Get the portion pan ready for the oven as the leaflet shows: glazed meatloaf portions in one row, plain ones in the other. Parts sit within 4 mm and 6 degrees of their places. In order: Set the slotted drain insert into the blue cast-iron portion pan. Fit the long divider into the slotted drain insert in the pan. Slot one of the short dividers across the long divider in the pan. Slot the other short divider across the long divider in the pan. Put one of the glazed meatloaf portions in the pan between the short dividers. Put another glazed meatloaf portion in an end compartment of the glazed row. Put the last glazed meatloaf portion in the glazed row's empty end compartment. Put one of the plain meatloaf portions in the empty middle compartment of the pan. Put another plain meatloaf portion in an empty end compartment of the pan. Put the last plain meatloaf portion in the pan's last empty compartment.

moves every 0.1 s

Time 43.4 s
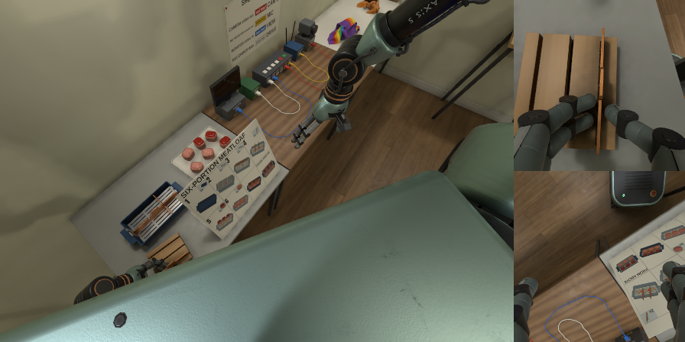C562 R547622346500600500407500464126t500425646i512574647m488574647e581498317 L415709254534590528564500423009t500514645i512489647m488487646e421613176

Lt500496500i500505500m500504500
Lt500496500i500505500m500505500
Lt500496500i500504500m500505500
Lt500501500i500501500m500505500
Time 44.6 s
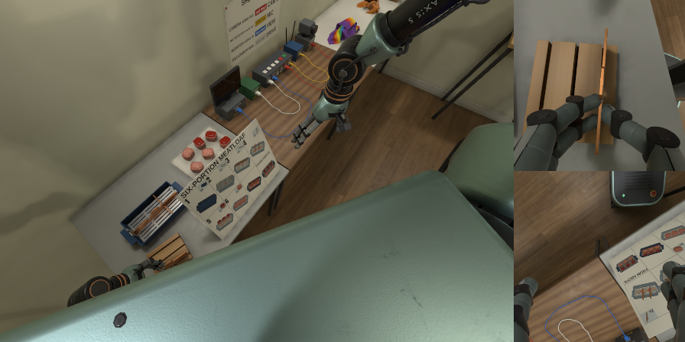C562 R547622346500600500407500464126t500425646i512574647m488574647e581498317 L415704255533590528565500424000t500508644i512494647m488494646e418610173

L494482512502486501500
L493487515502483501500
L493491516501483501500
R501499499 L493492516501482501500
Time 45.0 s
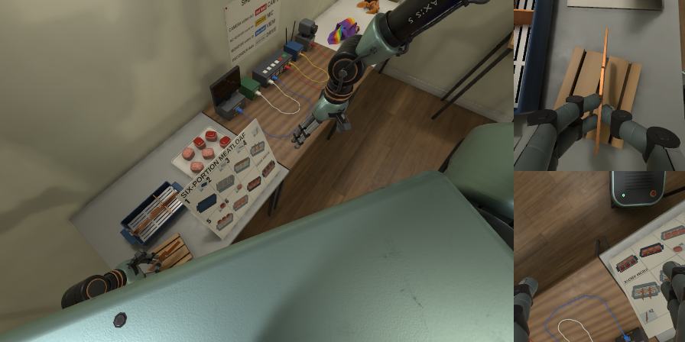C562 R547622346500600500407500464126t500425646i512574647m488574647e581498317 L412697262523590537582503443000t500508644i512494647m488494646e417608172

L493493516501482502500
L493494515501482502500
L493494515501482501500
L492494516501482501500
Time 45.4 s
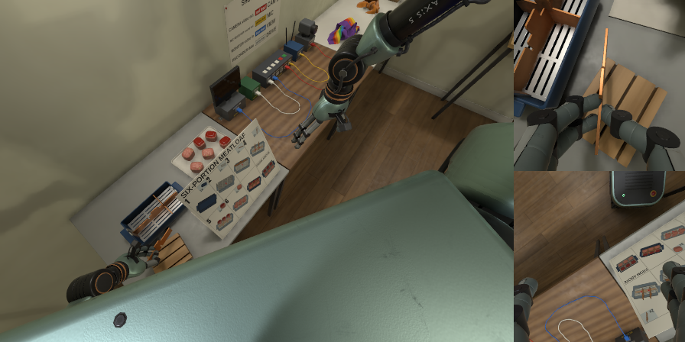C562 R547622346500600500407500464126t500425646i512574647m488574647e581498317 L408694269510590543594505467000t500508644i512494647m488494646e420611173

L493495516501482501500
L493495516501482501500
L493495516500482501500
L493496515500482501500
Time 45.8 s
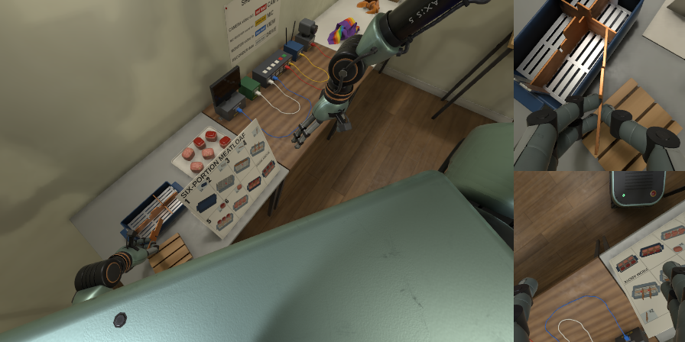C562 R547622346500600500407500464126t500425646i512574647m488574647e581498317 L404693275499590544599506490000t500508644i512494647m488494646e426616177

L493497515500482501500
L492497515500482500500
L492497516501482500500
L492497516501482501500
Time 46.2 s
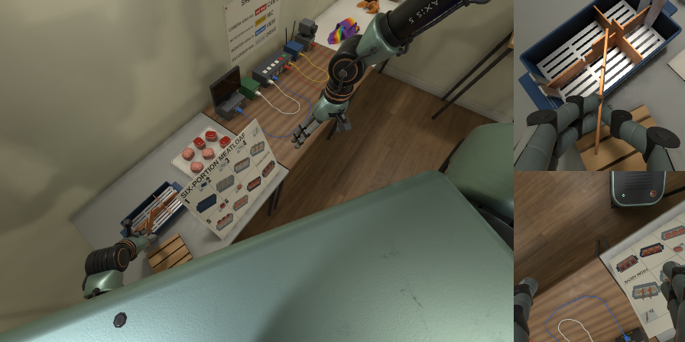C562 R547622346500600500407500464126t500425646i512574647m488574647e581498317 L400692283485590542598506521000t500508644i512494647m488494646e432621185

L493498516500482500500
L493498516500482500500
L493499516500482500500
L493501516500482500500t500476486i500523487m500519490
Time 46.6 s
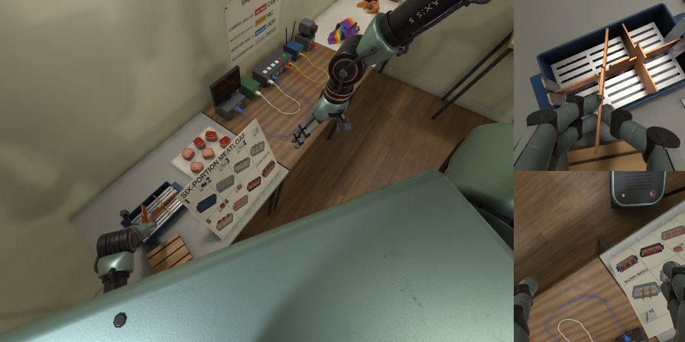C562 R547622345500600500407500464126t500425646i512574647m488574647e581498317 L396691291474590536588506547000t500508644i512494647m488494646e437626195

L492503515500483500500
L493506513500485500500
L495511509500490500500
L498513504500495500500
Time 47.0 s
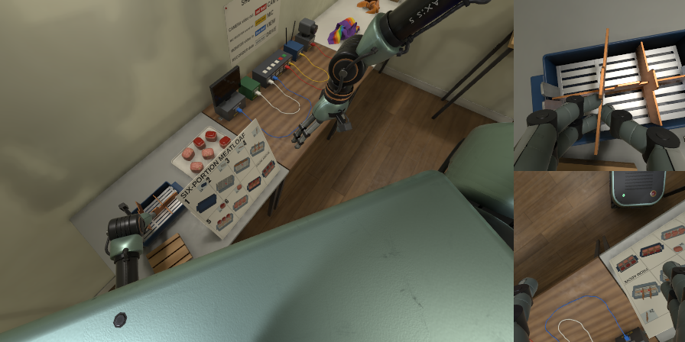C562 R547622345500600500407500464126t500425646i512574647m488574647e581498317 L393695296467590530576506565000t500508644i512494647m488494646e440628205

L499508500
hold
hold
hold
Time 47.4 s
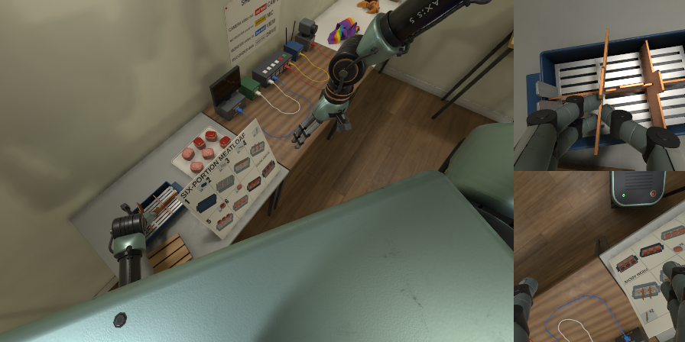C562 R547622345500600500407500464126t500425646i512574647m488574647e582498317 L393697297467590529575506566000t500508644i512494647m488494646e440628207

L500502499500499501500
L500504500
L500505500
L500505499
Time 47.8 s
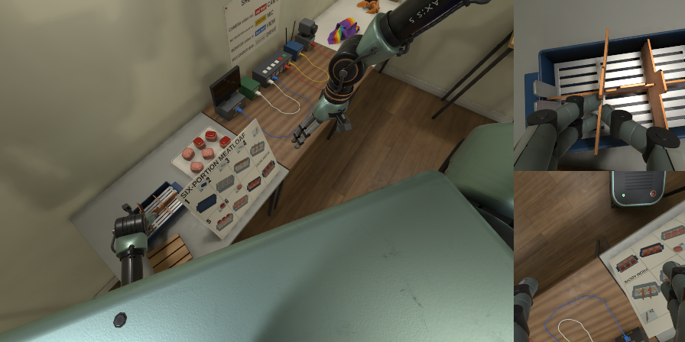C562 R547622345500600500407500464126t500425646i512574647m488574647e581498317 L393699297466590529574507567000t500508644i512494647m488494646e441628207

L500505499
L500505499501499500500
L501504500501493500500
L503503501500488500500
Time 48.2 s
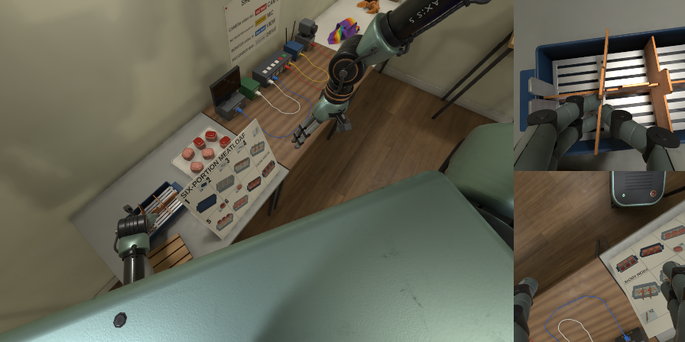C562 R547622345500600500407500464126t500425646i512574647m488574647e581498317 L393701297465589529573507568000t500508644i512494647m488494646e442629209

L503504502500486500500
L503505502500486500500
L502508501500491500500
L501511500
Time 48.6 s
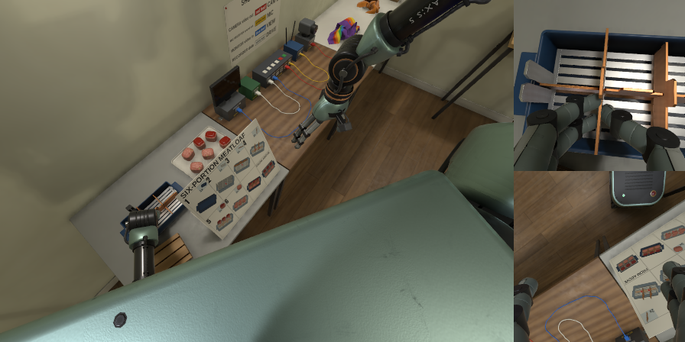C562 R547622345500600500407500464126t500425646i512574647m488574647e581497317 L394703298461589521558506581000t500508644i512494647m488494646e445629214

L499512499
L500511498
L500507498
L500502499
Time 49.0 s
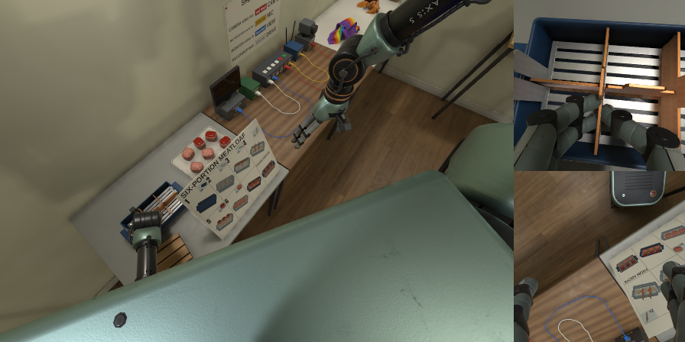C562 R547622345500600500407500464126t500425646i512574647m488574647e582498317 L394709298460589521557507582000t500508644i512494646m488494646e444629216

hold
hold
hold
R505502500500497500500t500504500i500496500m500496500 Lt500482491i500518491m500515493
R511505502501493500500t500512500i500488500m500488500 L500499499t500494497i500506497m500505498
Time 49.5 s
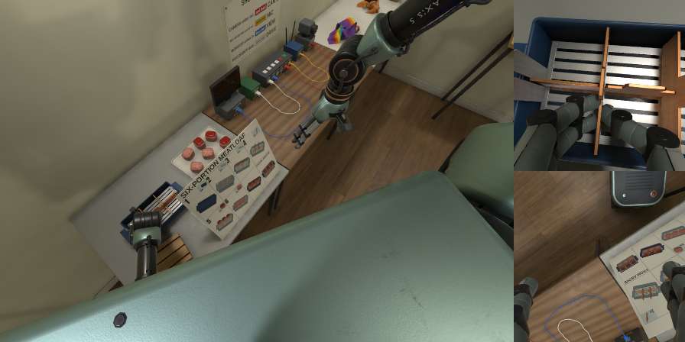C562 R548623346500600500407500463126t500426646i512573647m488573647e583498317 L394709298460589521557507582000t500508644i512494646m488494646e444629216

R518509504501489501500 L500498499t500501500i500499500m500499500
R524512506501485501500t500510499i500490499m500490499 L500497500t500502500i500498500m500498500
R527513507501484500500t500507499i500490499m500490499 L500490500t500503500i500497500m500497500
R527512508501483499500t500506500i500490500m500490500 L500482499t500504500i500496500m500496500
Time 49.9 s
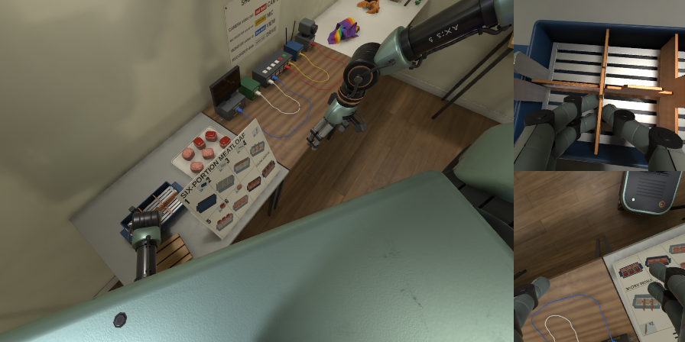C562 R557628349498600501417499444101t500440645i512558647m488558647e600510315 L394707298460589521557507582002t500511645i512492647m488491646e444629215

R525510508500483499500t500506500i500495500m500495500 L500477498t500513500i500486500m500488500
R525509508500483499500t500506500i500496500m500496500 L499472497t500520501i500479500m500480500
R523508507500483499500t500502501i500494500m500494500 L499466491501500500500t500525501i500476500m500475500
R520506507500485499500t500499500i500498500m500498500 L500463484503499501500t500517500i500481499
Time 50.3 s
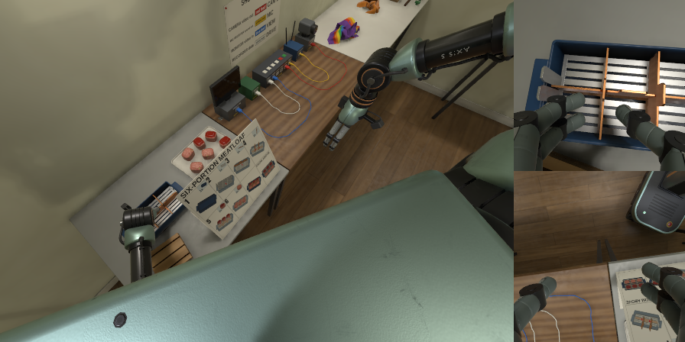C562 R568633353498600500434499425088t500446646i512551646m488551646e612521311 L394695296460589521557506582039t500530646i512473647m488474647e445629210

R515503505499489499500t500500501i500498500m500498500 L500461478505499501500i500489500
R509500502499493499500t500503499i500502500m500502500 L500464476505499501500i500495500m500495500
R503498500500496499500 L499473481504499500500t500501500
R500498499 L499482488503499500500
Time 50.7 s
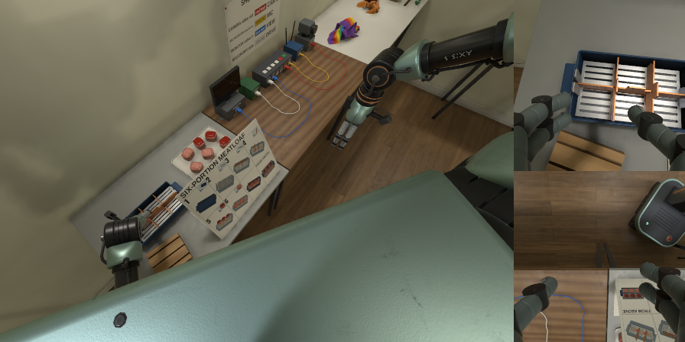C562 R573634355499600499444499417086t500447645i512550647m488550647e613524311 L394680288459587527556501583059t500539645i512463647m488463646e444627198

L499490494
hold
hold
hold
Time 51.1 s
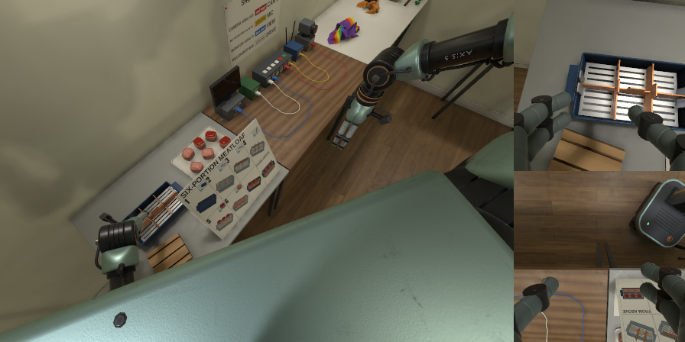C562 R573634355500600499444499417086t500448645i512551647m488551647e613524310 L394678287458587527556500583060t500539645i512463647m488462647e444626195

hold
hold
R499498497
R499497497 L499500498
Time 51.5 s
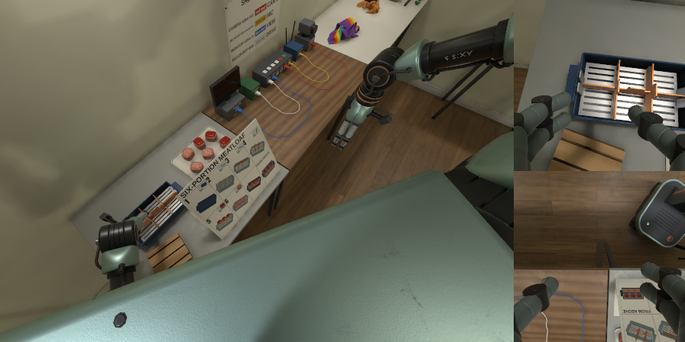C562 R573634355500600499444499417086t500448645i512551647m488551647e614524310 L394678287458587527556500583060t500539645i512463647m488462647e444626195

hold
hold
R499499498
B499499503
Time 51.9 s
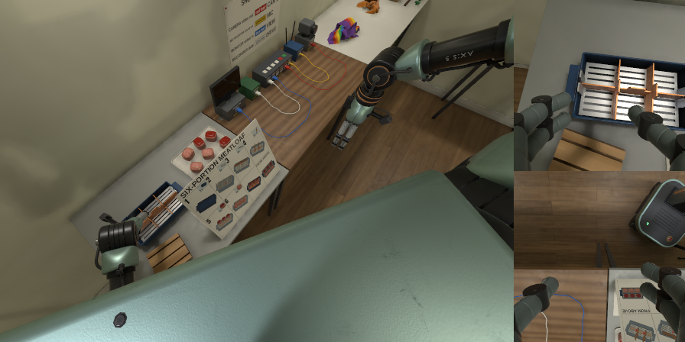C562 R573634355500600499444499417086t500448645i512551647m488551647e614524310 L394678287458587527556500583060t500539645i512463647m488462647e444626195

B498497513
B497495527
B495492540
B494490550
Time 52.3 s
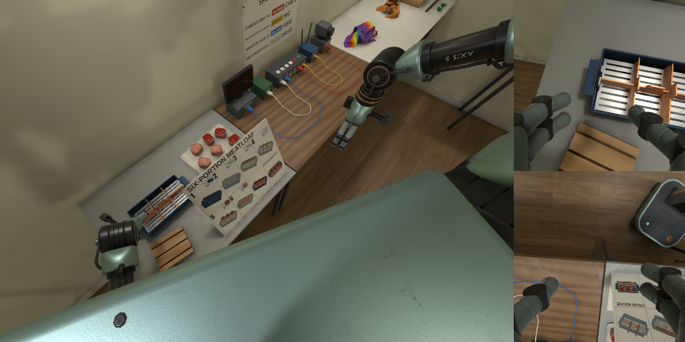C562 R573633355500600499444499417086t500448645i512551647m488551647e614524310 L394678286458587527555500583060t500539645i512463647m488462647e444626195

B493488559
B492487567
B491485573
B491485574
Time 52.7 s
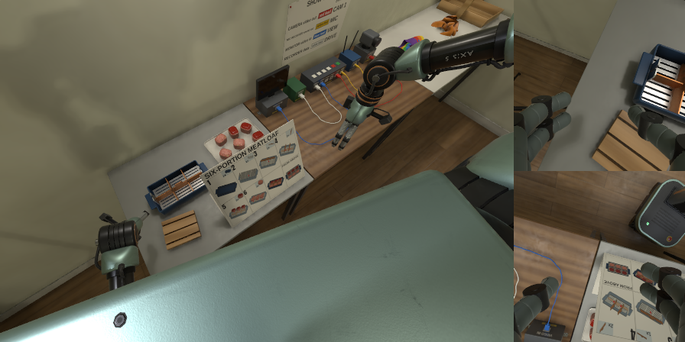C562 R573633355500600499444499417086t500448645i512551647m488551647e615524307 L394678287459587528556500583060t500539645i512463647m488462647e443626197

B491485574
B491486574
B492487569
B493488560
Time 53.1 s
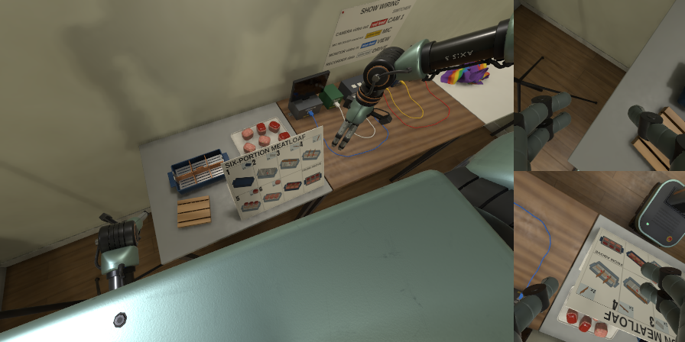C562 R573633355500600499444499417086t500448645i512551647m488551647e615524308 L394678287458587528556500583060t500539645i512463647m488462647e443626197

B493489551
B495492540
B497495528
B498497515
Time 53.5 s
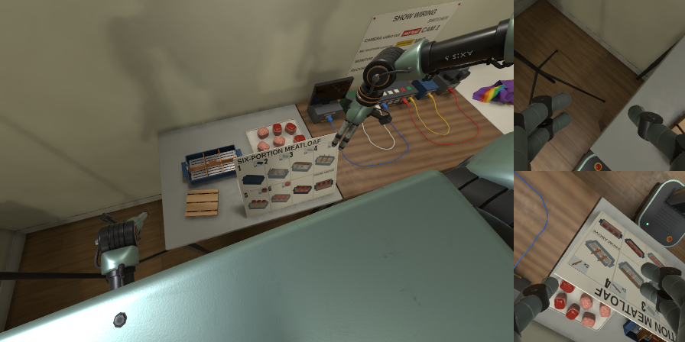C562 R572634355500600499444499417086t500448645i512551647m488551647e614524310 L394678287458587528556500583060t500539645i512463647m488462647e443626196

B499499508
B501498511
B502495523
B503493536
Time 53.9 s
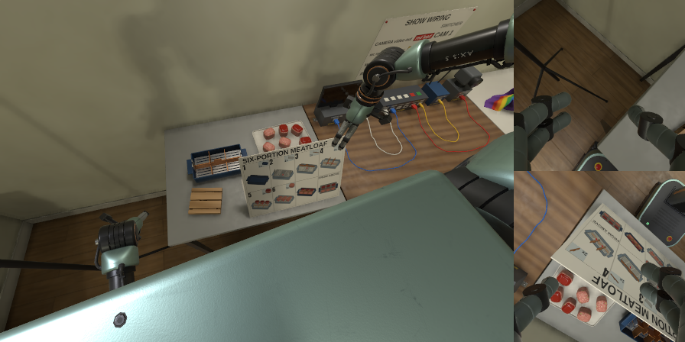C562 R573633355500600499444499417086t500448645i512551647m488551647e615524309 L394678287458587528556500583060t500539645i512463647m488462647e444626196

B504491548
B505489556
B506487566
B506486570
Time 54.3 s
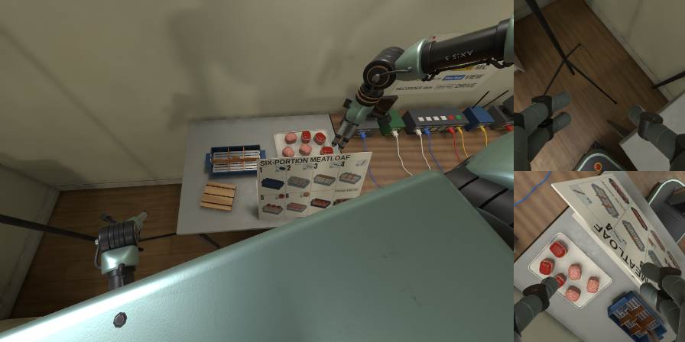C562 R572634355500600499444499417086t500448645i512551647m488551647e615524307 L394678287458587527556500583060t500539645i512463647m488462647e443626196

B506485575
B507485577
B507486574
B507486574
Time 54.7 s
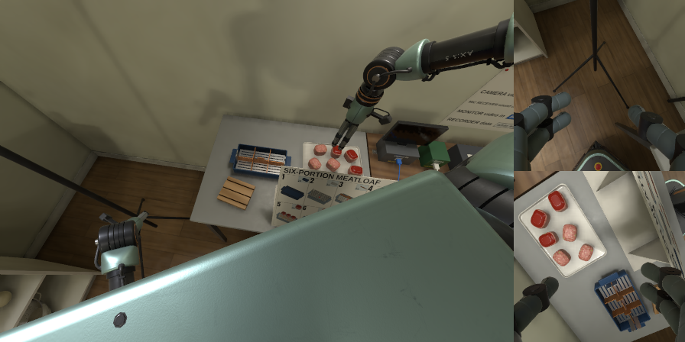C562 R572634355500600499444499417086t500448645i512551647m488551647e615524306 L394678287458587528556500583060t500539645i512463647m488462647e442626196

B506487568
B505489561
B504490552
B503492541
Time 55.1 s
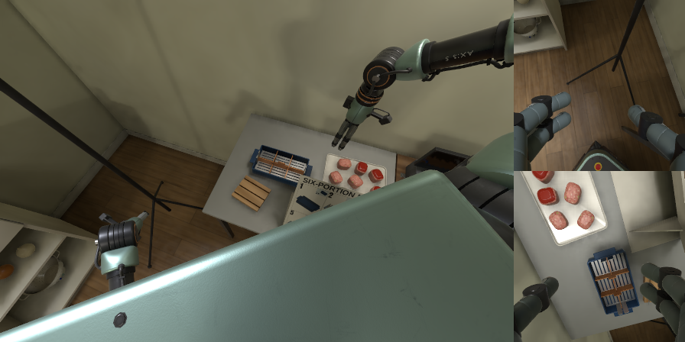C562 R573634355500600499444499417086t500448645i512551647m488551647e615524308 L394678286459587527556500583060t500539645i512463647m488462647e443626195

B502494529
B501497518
hold
hold
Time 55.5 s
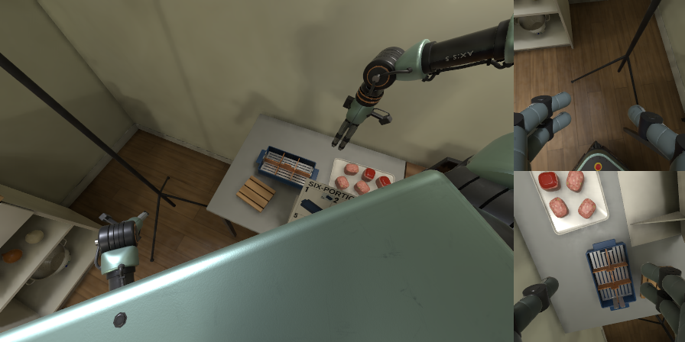C562 R572634355500600499444499417086t500448645i512551647m488551647e614524310 L394678286458587528556500583060t500539645i512463647m488462647e444626195

hold
hold
hold
hold
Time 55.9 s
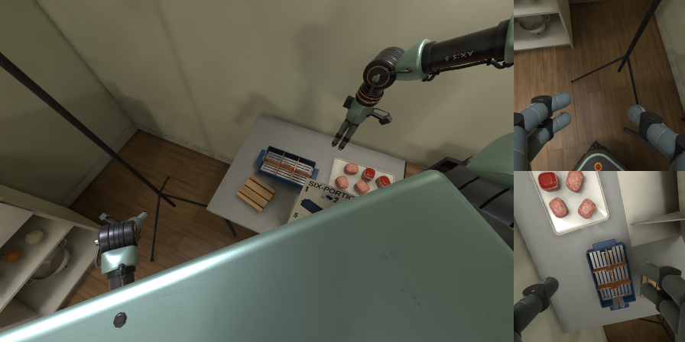C562 R573633355500600499444499417086t500448645i512551647m488551647e614524310 L394678287458587527556500583060t500539645i512463647m488462647e444626195

hold
R501499499500499500500
R502501500500497500500
R503502501501495501500
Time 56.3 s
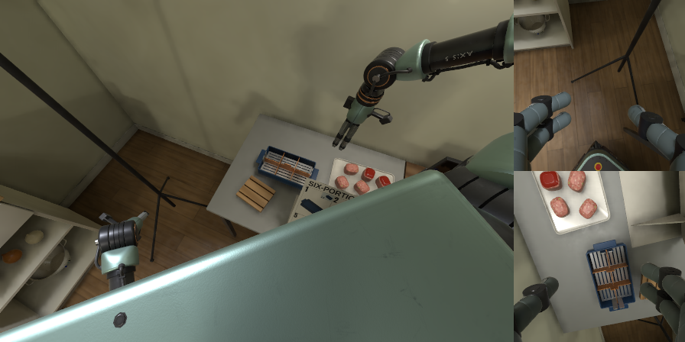C562 R573634355499600499446499416086t500448645i512551647m488551647e614524310 L394678287458587527556500583060t500539645i512463647m488462647e444626195

R504503502501494501500
R507505503501493501500
R509506504501491501500
R509507504502489502500
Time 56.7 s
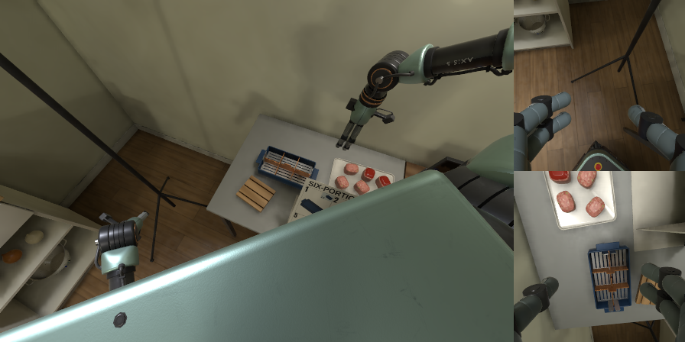C562 R576637358497600500457499410086t500448645i512551647m488551647e616527309 L394678287458587527556500583060t500539645i512463647m488462647e444626195

R511508504502488502500
R513510504502487501500
R515511504502486501500
R517512503502485501500
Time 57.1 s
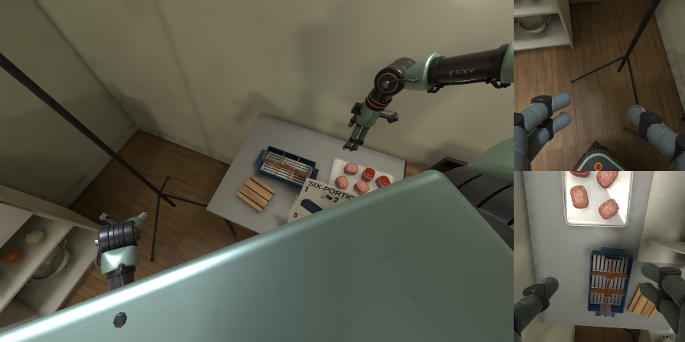C562 R581641360495600502474501404086t500448645i512551647m488551647e619533307 L394678287458587527556500583060t500539645i512463647m488462647e444626195

R519514502503483500500
R520515501503483500500
R522516500503483500500
R524517498502482500500
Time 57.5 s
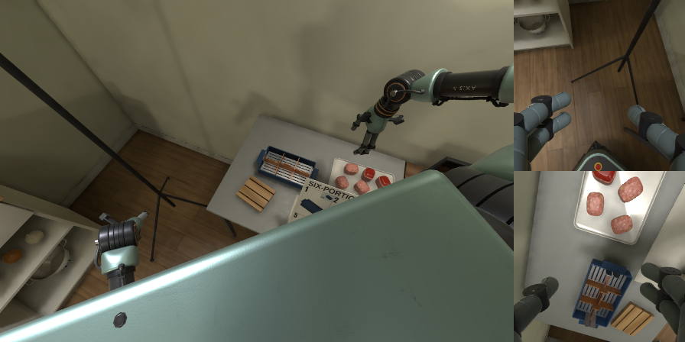C562 R592649361493600504502505400086t500448645i512551647m488551647e624541302 L394678287458587527556500583060t500539645i512463647m488462647e444626195

R525518497502481499500
R526520495503480498500
R526520492503481498500
R528520490502480498500e507520486
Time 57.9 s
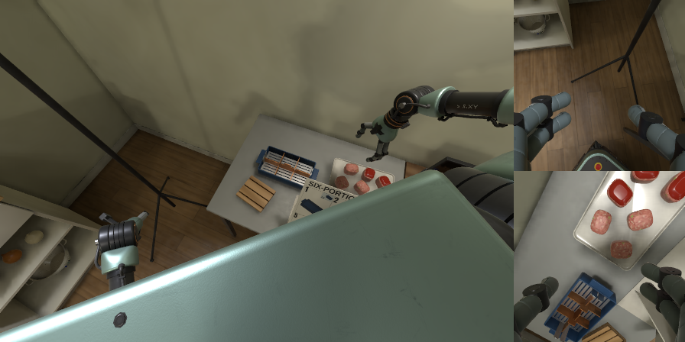C562 R604659359493600506531508405086t500448645i512551647m488551647e627550297 L394678287458587527556500583060t500539645i512463647m488462647e444626195

R529521488502480498500
R529522485501481498500
R528521484501481497500
R527520482501481497500
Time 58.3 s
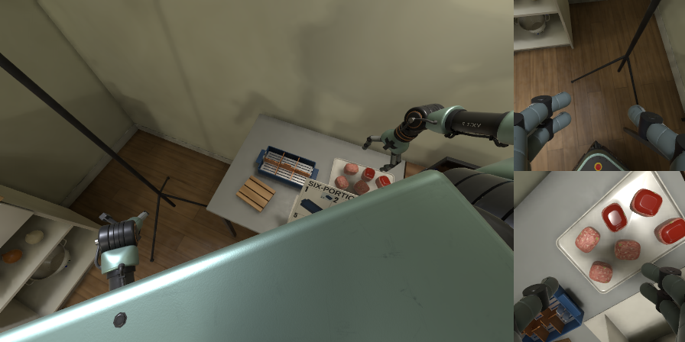C562 R615668354494600505555508417086t500448645i512551647m488551647e629557292 L394678287458587527556500583060t500539645i512463647m488462647e444626195

R526520480500482497500
R525520479500483497500
R524519478500483498500
R523517477499484497500
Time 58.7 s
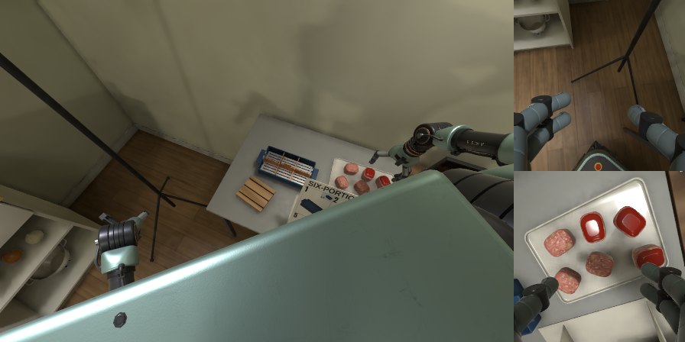C562 R628678345497600504577505437086t500448645i512551646m488551646e630563286 L394678287458587527556500583060t500539645i512463647m488462647e444626195

R521516477499485497500
R519515478499486498500
R516513479499488498500
R514512480499489498500
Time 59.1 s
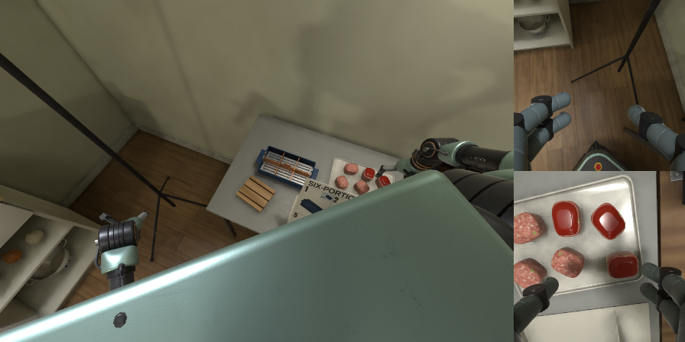C562 R636684336499600502588502452086t500448645i512551646m488551647e631568281 L394678287458587527556500583060t500539645i512463647m488462647e444626195

R513510482499490498500
R511508484499492499500
R508506486499494499500
R506504489499495499500
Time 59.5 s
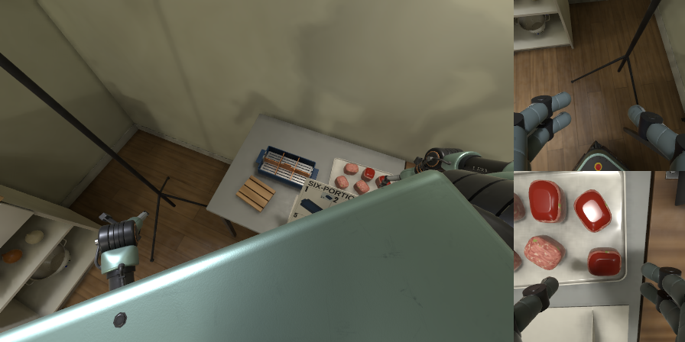C562 R641689329501600500593499465086t500448645i512551647m488551647e631571277 L394678287458587527556500583060t500539645i512463647m488462647e444626195

R504502493499496499500
R502501496
R500500498
hold
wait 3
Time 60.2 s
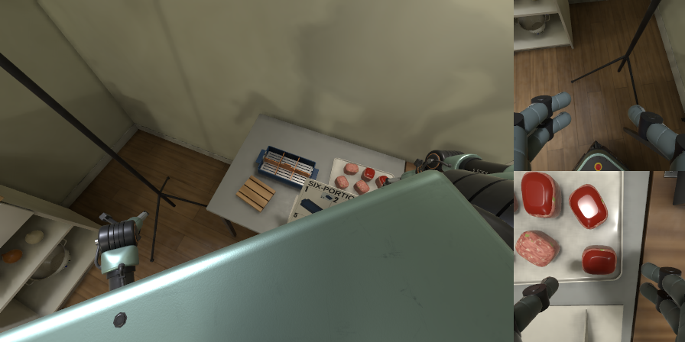C562 R642690328501600499594499467086t500448645i512551647m488551647e631572276 L394678287458587527556500583060t500539645i512463647m488462647e444626195

R499499500
hold
hold
hold
R501509499t500508500i500491500m500491500
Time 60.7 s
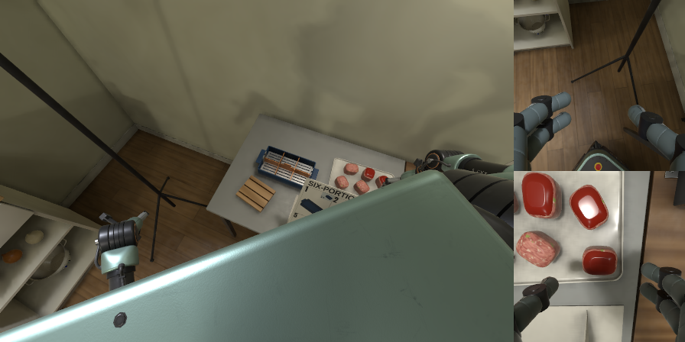C562 R642690328501600499594499467086t500448645i512551647m488551647e631572276 L394678287458587527556500583060t500539645i512463647m488462647e444626195

R502521499500502500500t500512500i500488500m500488500
R501531499501503500500i500488500m500488500
R501534499501503500500t500507500i500488500m500488500
R499529499t500504500i500489500m500489500
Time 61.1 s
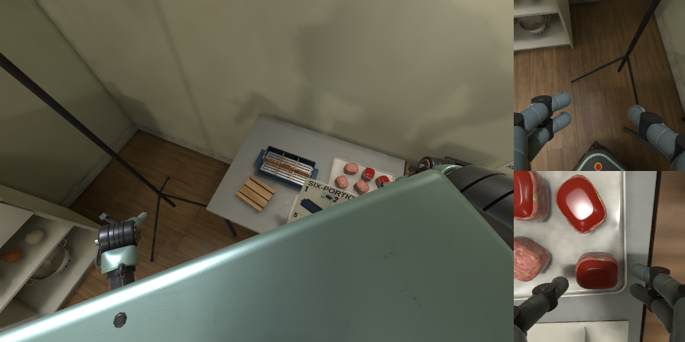C562 R643702328500600500593500463062t500459645i512538647m488538647e623591272 L394677287458587528556500583060t500539645i512463647m488462647e444626196

R499521499t500508500i500495500m500495500
R499511499500500499500t500504500i500495500m500495500
Rt500501500m500499500
Rt500502500m500496500
